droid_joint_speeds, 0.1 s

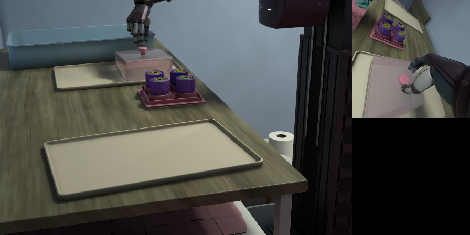R joints 73 77 -80 110 103 -53 -32, 437 -254 117, 0 0 -100, 53 85 0, 43, tips 13 11 105, 20 67 105, 5 67 106, -9 34 55, -18 33 50. Torso joints 632. Base. Camera 749 1438 475, -23 -91 -34, -97 25 -2

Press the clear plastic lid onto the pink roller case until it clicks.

[0.31, -0.03, -0.59, -0.07, 0.04, 0.28, -0.13, 0.56, 0.000, 0.015, 0.000, 0.000, -0.023, 0.000, 0.000, -0.028, 0.000, 0.000, 0.000, 0.000, 0.000, 0.000, 0.000, 0.001, 0.000, 0.000, 0.00]
